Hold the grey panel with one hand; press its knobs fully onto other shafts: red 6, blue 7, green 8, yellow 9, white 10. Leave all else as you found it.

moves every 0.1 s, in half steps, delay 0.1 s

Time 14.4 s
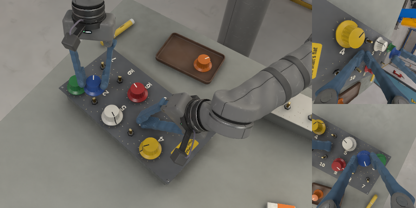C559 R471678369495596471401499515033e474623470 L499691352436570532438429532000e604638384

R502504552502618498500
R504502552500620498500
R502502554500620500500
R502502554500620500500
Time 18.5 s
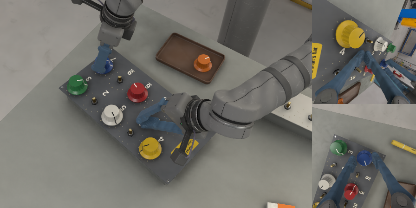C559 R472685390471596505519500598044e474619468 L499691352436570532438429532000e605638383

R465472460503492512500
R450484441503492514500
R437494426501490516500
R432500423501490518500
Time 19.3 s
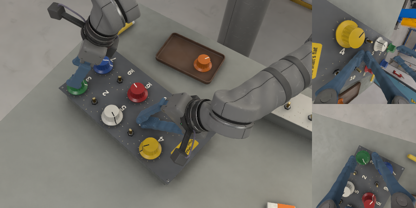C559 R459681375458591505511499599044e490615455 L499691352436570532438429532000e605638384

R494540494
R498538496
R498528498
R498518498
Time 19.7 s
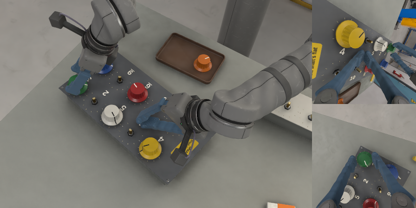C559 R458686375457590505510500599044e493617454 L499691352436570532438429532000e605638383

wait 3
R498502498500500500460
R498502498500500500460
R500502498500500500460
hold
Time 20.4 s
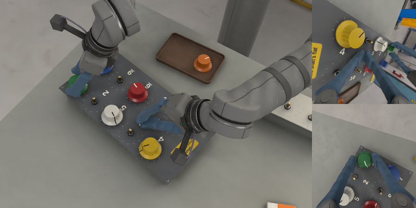C559 R458687375456590504510500599044e493618454 L499691352436570532438429532000e605638384

hold
R498502498500500500466
R498498498
R498486498
R498472498
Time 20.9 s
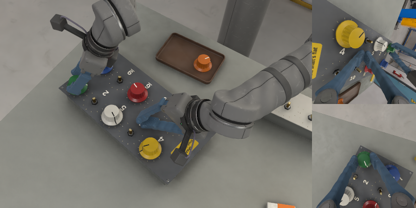C559 R458687375456590504510500599033e493619454 L499691352436570532438429532000e605638384

R500456498
R500442498
R500452498
R500480498
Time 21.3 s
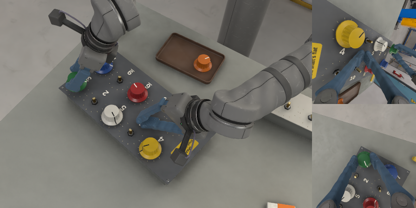C559 R458682375456590504510500599033e491616455 L499691352436570532438429532000e604638384

hold
hold
hold
hold
hold
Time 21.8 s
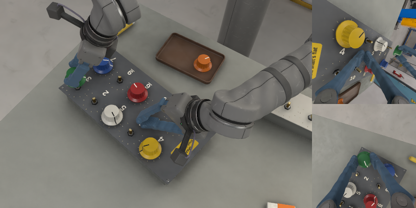C559 R458679374456590504510500599033e491615455 L499691352436570532438429532000e605638384

R517498491500478500500e475496516 L500514504
R539496481500454500500e454498529 L502498502
R568496469500422500500e437504545 L514490493
R592498463500398500500e437512549 L529486480
R605500458500384500500e443518548 L551484460
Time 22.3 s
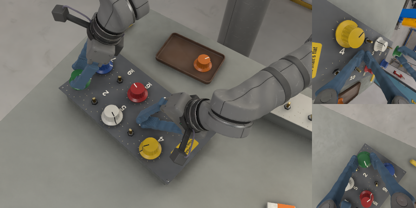C559 R462679372456590496491500600033e486615458 L499691352437571532437430532000e605638383

R611500456500378500500e453520544 L570490443
R611498456500376498500 L580496436
R613498454500376498500 L582500436
R613500454498374498500 L564502449
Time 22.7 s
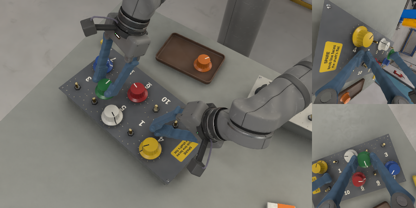C559 R479679365467590471433500575033e478618465 L508689344437571532437429532000e610637381

R613498454498374500500 L548508464
R611498454498374500500 L525518480
R611500454498374500500 L511528491
R611502454498376500500 L504532498
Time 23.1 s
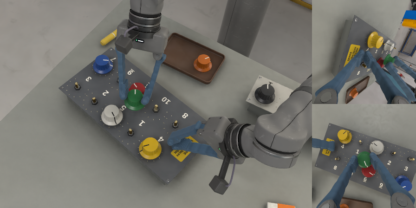C559 R497679358493590457401500516033e478622466 L517690338437571532437429532000e612636380

R609506456498378500500 L500532500
R590512463498390500500 L500534500
R566518473498408500500
R537518483498440500500
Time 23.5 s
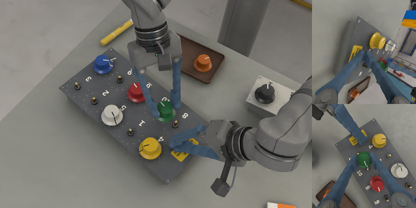C559 R512679352518590460409500459033e488624459 L517691337436570532438429532000e611636380

R517512491498468500500
hold
hold
hold
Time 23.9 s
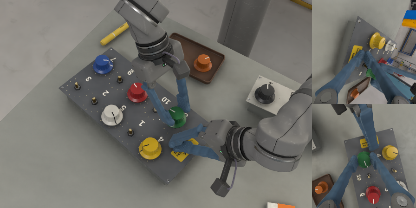C559 R518681349530590467427500431033e496623454 L517691337436570532438429532000e611636380

hold
R500510496
R500516496
R502524496
R500528496
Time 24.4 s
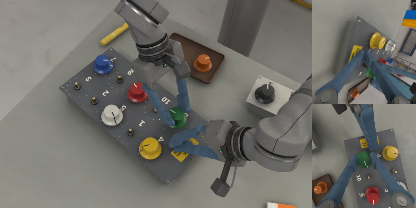C559 R518682349530590468428500431033e496624454 L517691337436570532437429532000e611636380

R498532496
R498534498500498500500
R498536498
R498540498
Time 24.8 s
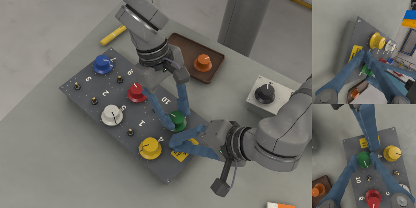C559 R519685349531589467428500431033e497625453 L517691337436570532438429532000e611636380

R498536498
R498532498
R498512498
R498500498
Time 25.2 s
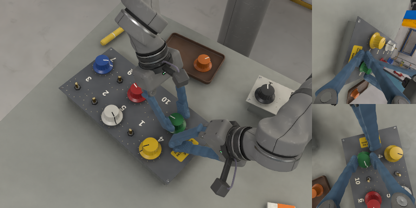C559 R519687349531589467428500430033e498626453 L517691337436570532438429532000e611636380

R498498498
R498496498
hold
hold
hold
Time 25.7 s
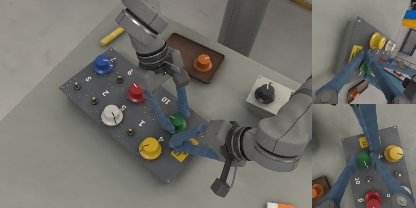C559 R519687349531590468428500430033e498626453 L517691337436570532438429532000e611636380

R498496498500500500511
hold
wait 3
R498502498
R500496498
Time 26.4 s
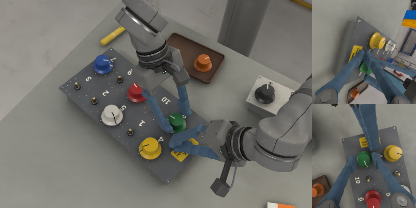C559 R518687349531589468428499431044e498626453 L517691337436570532437429532000e611636380

R500482498
R495468492500508500500
R487460485500522500500e482474501
R474466470500540500500
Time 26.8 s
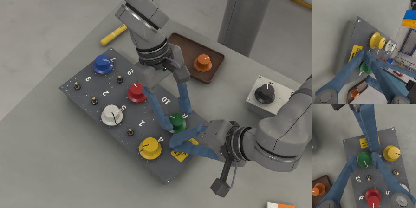C559 R518684349530589467427499432044e497625454 L517691337436570532438429532000e611636380

R454480449498558500500
R441492432496570498500
R432498421492576497500
R437504428490574495500
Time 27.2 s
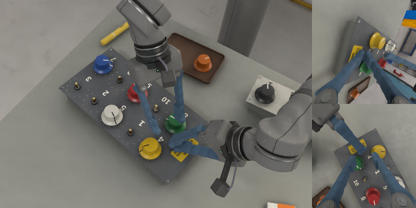C559 R512680342519589459410499457044e497621452 L517691337436570532438429532000e611636380

R450510443488566495500
R467518462490548497500
R482530479492530499500
R491538489496514500500
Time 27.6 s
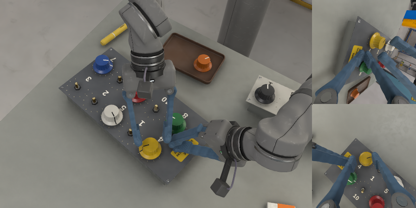C559 R505681334507587450401500487044e503619449 L517691337436570532438429532000e611636380

R496542494
R498534496
R498524498
hold
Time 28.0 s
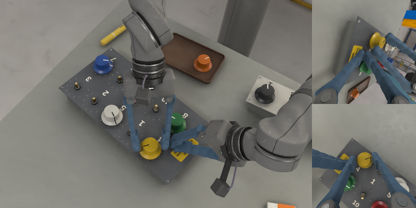C559 R504686333504586449400500493044e505622449 L517691337436570532438429532000e611636380

hold
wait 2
R500502498500500500460
R500502498500500500460
R500502498500500500460
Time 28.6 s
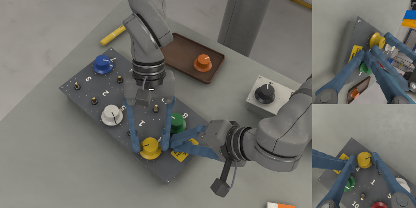C559 R504687333504586448400500493044e505623449 L517691337436570532438429532000e611636380

R498504498500500500461
hold
hold
R500496498
R500482498
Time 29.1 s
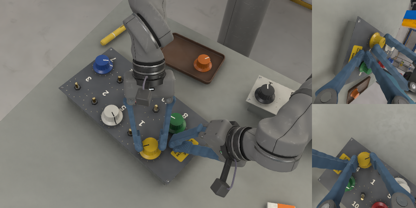C559 R504687333504585448400500493033e505623449 L517691337436570532438429532000e611636380

R500466496
R500448496
R500442496
hold
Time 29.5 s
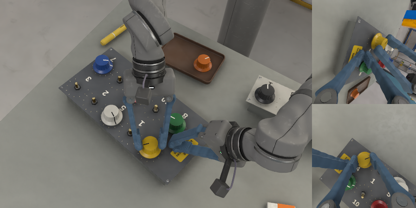C559 R504683333503586448400500493033e504622449 L517691337436570532438429532000e611636380

hold
R500498498
hold
hold
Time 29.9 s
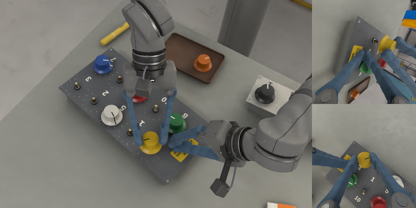C559 R504679333504585448400500493033e502620450 L517691337436570532438429532000e611636380

R498502498
R492500507502512500500e482494507
R486496523502532500500
R477496544500558498500
R471500564500580498500e434506537
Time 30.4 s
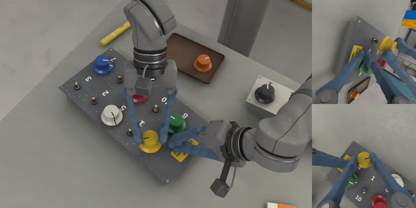C559 R504679333502586448400500495033e500619451 L517691337436570532438429532000e611636380

R465502577500594498500e452512530
R462502585500608498500
R458502591500616500500
R455502596500624500500
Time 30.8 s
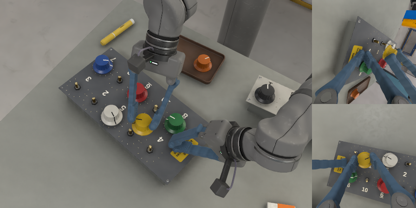C559 R499679345479586453410501543033e491620456 L517691337436570532438429532000e611636380

R453502598500626500500
R453500598500628500500e540490475
R453502600502628500500e544486473
R455504600502628500500e548482470
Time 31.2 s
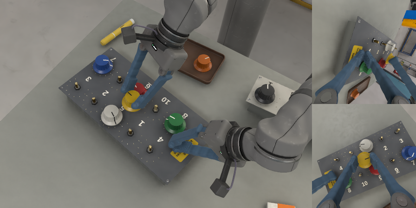C559 R492679360455586475455502589033e493621455 L517691337436570532438429532000e611636380

R459508595504622500500e546480473
R469512576502604500500
R480516556504582500500e548474472
R486516535502558500500e542468475
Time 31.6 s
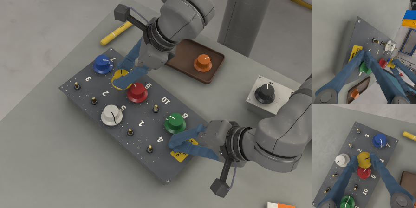C559 R485680375449586508519502598033e499618451 L517691337436570532438429532000e611636380

R493510519502536500500e529470482
R494504506500518500500
hold
hold
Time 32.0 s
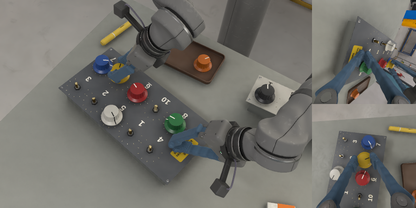C559 R484681380453586521543501590033e504614448 L517691337436570532438429532000e611636380

hold
hold
R500506498
R500512500500502500500
R500520500
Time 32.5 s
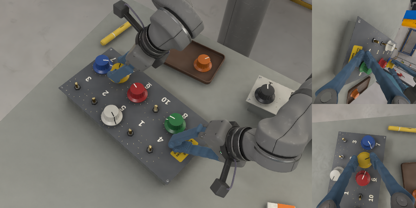C559 R484681380453586522544501590033e504614448 L517691337436570532438429532000e611636380

R498526498
R498530498
R498534498
R500536498
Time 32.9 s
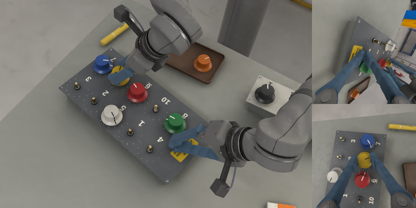C559 R484685380453585522545501589033e505615447 L517691337436570532438429532000e611636380

R500540498
R500534498
hold
R500512498
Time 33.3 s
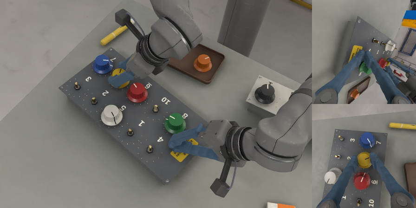C559 R484687380452585522545501590033e507617447 L517691337436570532438429532000e611636380

R500500498
R500496498
hold
hold
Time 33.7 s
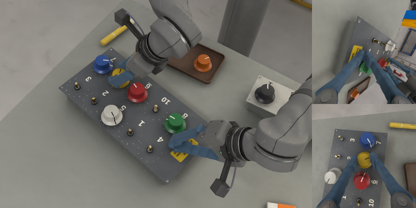C559 R484687380453585522545501590033e506617447 L517691337436570532438429532000e611636380

hold
hold
R500496498500500500511
hold
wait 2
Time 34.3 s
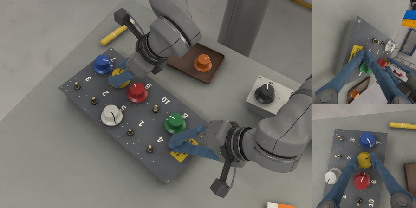C559 R484687380453586522544502590033e505617448 L517691337436570532438429532000e611636380

hold
hold
R498494498
R498480496
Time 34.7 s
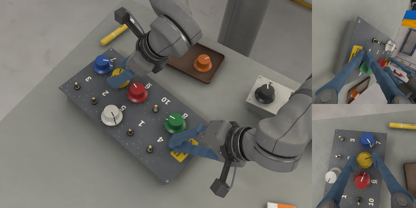C559 R484686380453586522545502590044e505617448 L517691337436570532438429532000e611636380

R497468492502490496500
R497462482505474488500
R496470468508446477500
R494482450510418467500
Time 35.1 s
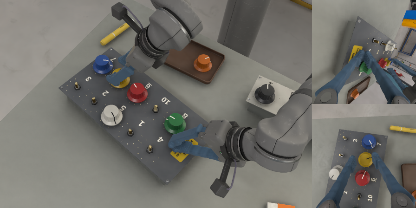C559 R484682379454587519538499593044e503614448 L517691337436570532438429532000e611636380

R494492438509394463500
R491500430506380466500
R491502428502372472500
R491502426496370478500e448510532
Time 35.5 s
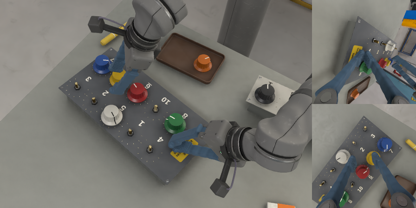C559 R483680370466594502483492598044e497614451 L517691337436570532438429532000e611636380

R491502426491368487500e450512532
R491502426487368493500
R491504434484378499500
R494508446482398503500
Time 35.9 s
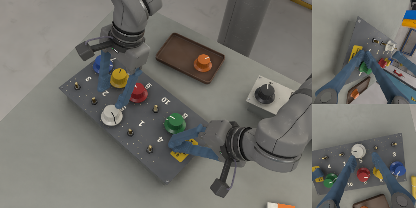C559 R482680359481596479423499563044e490615455 L517691337436570532438429532000e611636380

R495518462484426505500
R496530478
R497536488494480502500
R498540494
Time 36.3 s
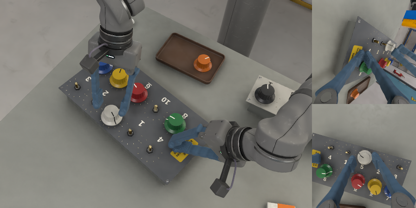C559 R481682354490594467404500529044e486619459 L517691337436570532438429532000e611636380

R498534498
R500522498
R500512498
hold
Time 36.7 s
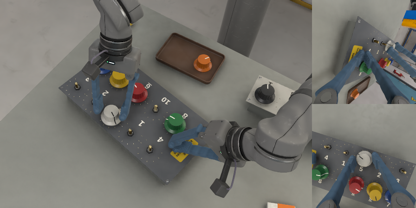C559 R481687354490593465404500527044e486622459 L517691337436570532438429532000e611636380

hold
hold
R500502498500500500460
R500502498500500500460
R498502498500500500460
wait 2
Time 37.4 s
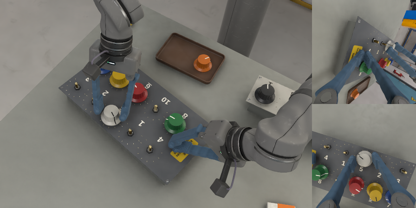C559 R481687354490593465404500527044e486622459 L517691337436570532438429532000e611636380

R500502498500500500466
R500500498
R500488498
R500474498
R500456498
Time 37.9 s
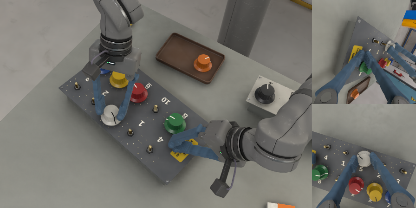C559 R481687354490593465404500527033e486622459 L517691337436570532438429532000e611636380

R500442498
R500446498
hold
hold
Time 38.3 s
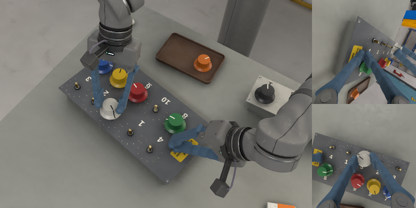C559 R481680354490593465404500527033e485619460 L517691337436570532438429532000e611636380

hold
hold
R516500501502520500500
R538498505502542500500e511486489
R569496513502570500500
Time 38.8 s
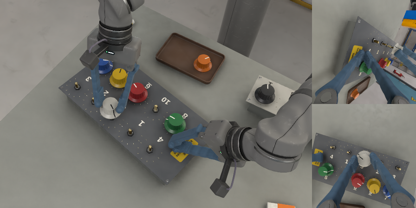C559 R481679354490593465404500529033e485619460 L517691337436570532438429532000e611636380

R590498518500590500500
R602504523500602500500
R604508523500606500500
R588514518500598500500
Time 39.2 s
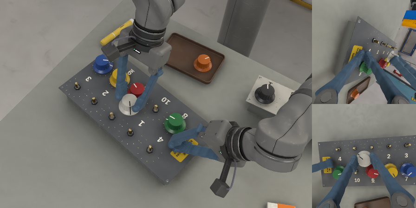C559 R494679356477593473425500566033e490616455 L517691337436570532438429532000e611636380

R565518513500582500500
R539516507500556500500
hold
hold
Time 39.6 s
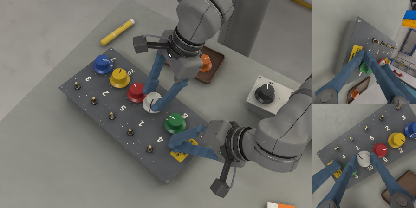C559 R505680359467593485460500591033e504616448 L517691337436570532438429532000e611636380

hold
hold
hold
R498508498
R498514498
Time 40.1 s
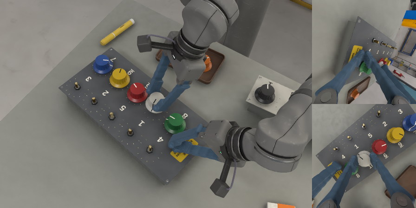C559 R506681359466593488468500595033e506616447 L517691337436570532438429532000e611636380

R498522498
R498526498
R500532498
R498536498
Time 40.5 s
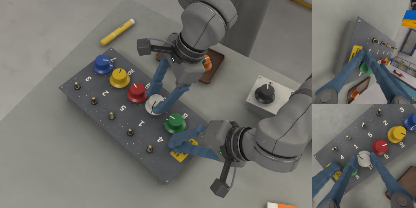C559 R506684359466593488468500595033e507617447 L517691337436570532438429532000e611636380

R500538498
R500540498
hold
hold
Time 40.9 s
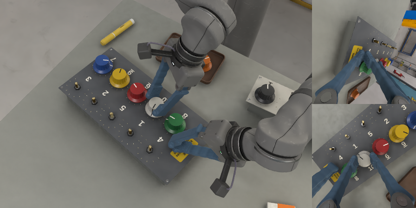C559 R506687359466593488468500595033e508619447 L517691337436570532438429532000e611636380

R498512498
R498500498
R500498498
hold
hold
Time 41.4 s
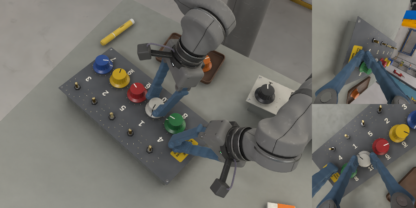C559 R506687359466593488468500595033e507619447 L517691337436570532438429532000e611636380

hold
R500498498500500500511
hold
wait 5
R498502498
